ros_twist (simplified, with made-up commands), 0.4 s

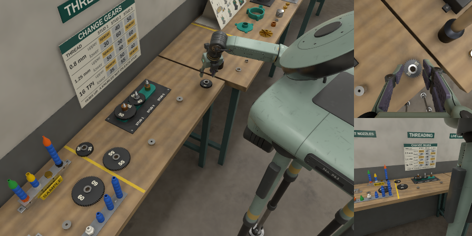R 687 -216 75, 30 -14 -94, -42 -91 0, 47. Base. Camera -24 648 1015, 48 -44 -76, -68 -73 0

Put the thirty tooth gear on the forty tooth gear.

twist: {linear: {x: -0.002, y: 0.003, z: -0.077}, angular: {x: 0.00, y: 0.00, z: 0.00}}
gripper: {position: 0.047}
cmd_vel: {linear: {x: 0.000, y: 0.000}, angular: {z: 0.000}}
